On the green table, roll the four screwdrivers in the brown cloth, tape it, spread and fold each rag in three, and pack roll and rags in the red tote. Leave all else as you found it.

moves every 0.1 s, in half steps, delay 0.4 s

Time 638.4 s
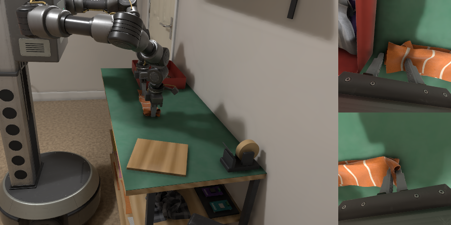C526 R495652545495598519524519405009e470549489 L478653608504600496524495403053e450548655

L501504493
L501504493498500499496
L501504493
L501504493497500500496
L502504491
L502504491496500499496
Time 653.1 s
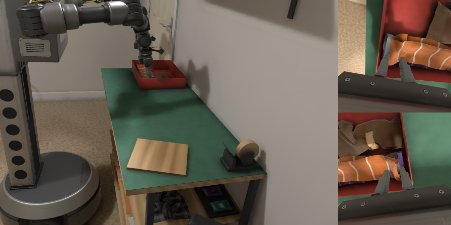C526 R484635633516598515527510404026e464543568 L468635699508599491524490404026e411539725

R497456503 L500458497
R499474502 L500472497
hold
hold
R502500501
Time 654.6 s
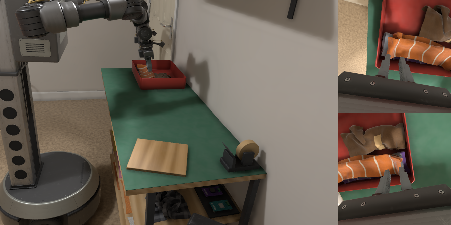C526 R484629636517598514527509404018e462537569 L469628697507600493524492403022e411534724

R503530503498502499500 L503530497503500500496
R504528498498502499497 L500526500503500500500
R505522494498500499500 L500522503503500500497e508506494
R504518493498500499497 L499520504
R503514490498500499500 L498516506502500501497
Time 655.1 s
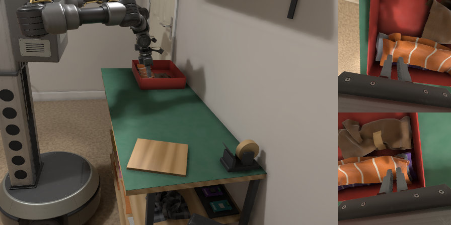C526 R484639640518598513527508404010e459546576 L470638694506600496524495403010e416540721

R503510487497500500500 L498514509
R504508485497500500500 L497510510502500501500
R504506485497502500500 L495508512
R504506485 L497506513503500500500
R503506487498500499500 L498506512
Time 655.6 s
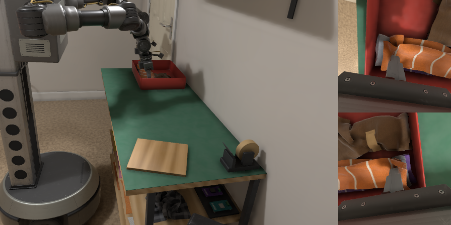C526 R485644638519598512526506404000e459550576 L470644695506600498524497403000e418543720

R503506487497500497500 L497506510
R503506487496500499500 L497506510
R502506488496500499500 L498506512503500500500
R502504488496502499500e503512497 L497506510e496508505
R502504488 L498504509502500501500e494512508
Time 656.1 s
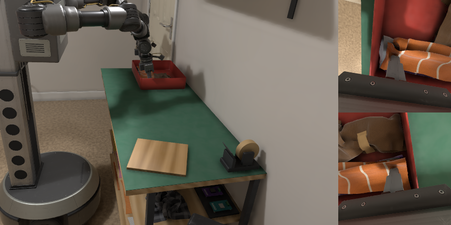C526 R486646635519598509526504403000e460551575 L469646698506600499524498403000e418544721

R503504490497500500500 L498504509502500501500e495514506
R502502494 L498502506
hold
hold
hold
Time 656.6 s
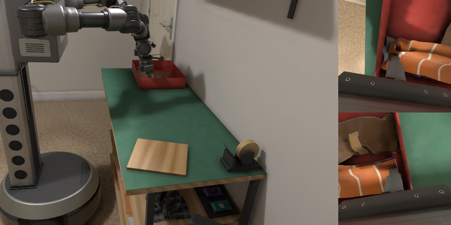C526 R487648631520598506525501403000e461553574 L468647701505600501524499403000e416546722

hold
hold
hold
L503500500
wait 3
R500494500 L498494499
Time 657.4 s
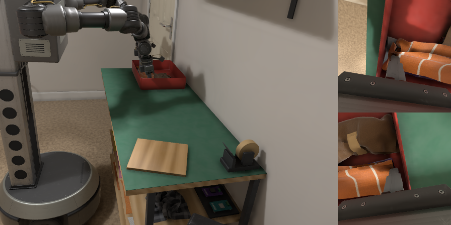C526 R487648631520598505525500403000e461553574 L468648701505600501524500403000e416547722

R500486500 L498488499
R500482500 L500482500
R498478499 L500478500
R498472499 L501470498
R500462500 L501462498
R500456503 L500456497
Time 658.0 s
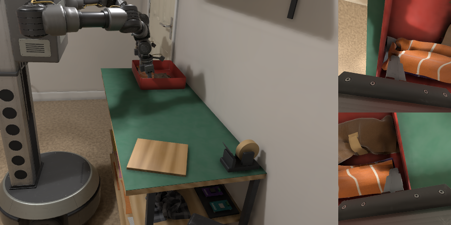C526 R487647631520598505525500403000e461552574 L468646701505600501524500403000e416546722

R499452502 L500452497
R499450502 L500450497
R499454502 L500454497
R499472502 L500470497
hold
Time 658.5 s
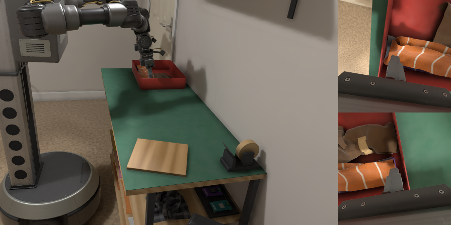C526 R487639631520598505525500403000e461546573 L468639701505600501524500403000e415541723

hold
hold
hold
R504468485500500497518 L504478495503500497514
R508438472501500496537 L508454491502500494527
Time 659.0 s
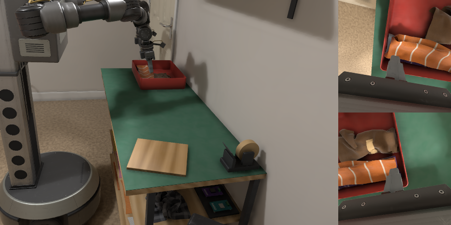C526 R487629632520598505525500403000e461540572 L468629700505600501524500403000e413536723

R511422465502502494500 L510442488501500493500
R510424464502500494540 L509442486501500493532
R510426464502500494533 L509444489502500491500
R512430461500500494531 L511446491504500493517e492464494
R516440450501500493500e501444449 L509448489502500494500e494464492
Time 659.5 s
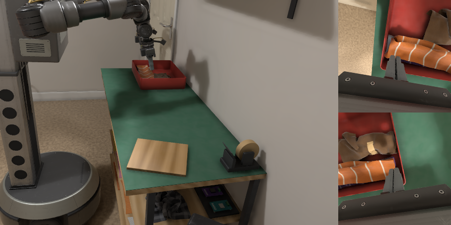C526 R488623629522597505525500403007e462535569 L469625700507600502524500403009e413534723

R521450434501500493513e500438438 L510448485501500493514
R524460418502500491500e505448423 L511450478501500493500
R527468413502500491511e508464413 L513456472502500491514e502468486
R528472408502500491500e508474407 L513462466502500491500e504468483
R528470408502500491510e503476406 L514464459503500490514
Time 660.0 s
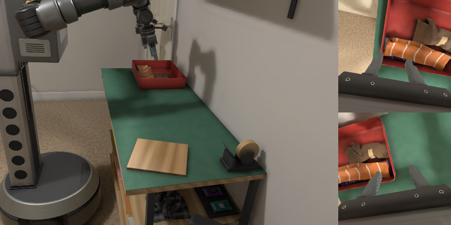C526 R491604619528596507525500403067e463521556 L472610697514599504524500403055e410526722

R528470408502500491500e501480406 L513466456503500490500
R528470411502500491511e497484408 L513466456503500490515
R528470411502500491500e491486409 L513466456501500490500
R526472417502500491500e487488416 L514470459501500490500
R515482448 L509480474
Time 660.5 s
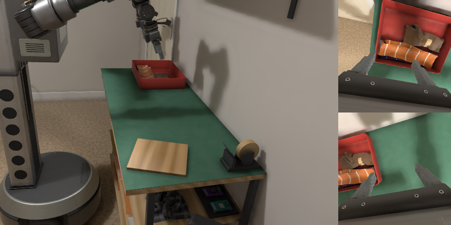C526 R498596598535593509525500403096e465510533 L475600691521598505524500403089e410518718

R506494481500502497500
R500500500
hold
hold
hold
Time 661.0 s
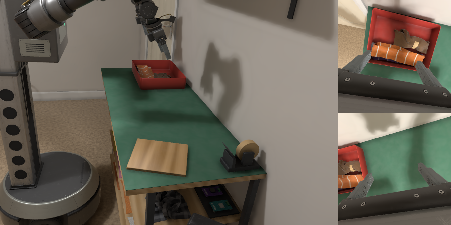C526 R505588575542590511525501403110e463507511 L478591679530595508524500403110e413513713

R500500497 L501498496
R500500497 L500498497
R500500500
hold
hold
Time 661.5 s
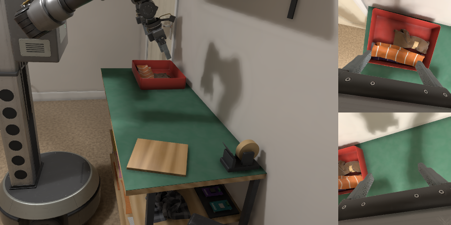C526 R505588575543590511524500403110e463507511 L478591679530595507524500403110e413513713

hold
R491510461
R482518425499500504500
R479522407
R481520405499498504500
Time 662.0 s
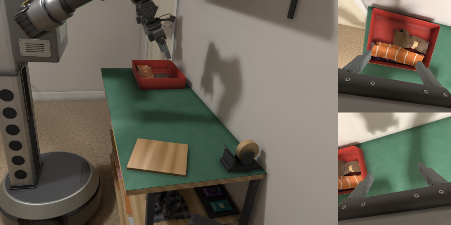C526 R505588575543590511524500403110e463507511 L478591679530595507524500403110e413513713

R479522407499500504500e477516413
R478522408499500504500e470516415
R478522411499500504500
R480520409498500506500
R481520408498500506500
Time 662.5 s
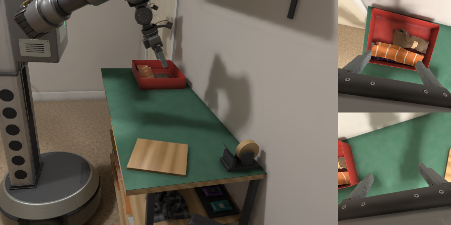C526 R501593555540591510525500403110e461510494 L478590678530595507524500403110e413513713

R479522407499500504500
R480522409499500504500
R478522411499500504500e449532428
R471524413499500504500e445532432
R464524415499500504500
